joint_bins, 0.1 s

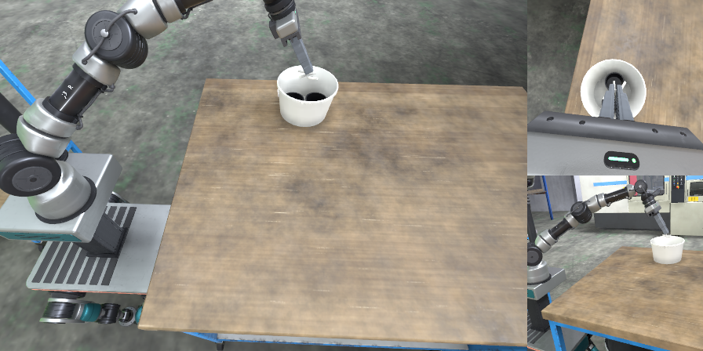R joints 133 -56 123 33 37 76 -163, 692 340 1230, 48 1 -88, 3 -100 0, 5. Torso joints 245. Camera 588 -346 1657, -2 57 -82, 100 4 0

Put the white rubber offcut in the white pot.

129 126 129 127 129 129 128 11 128
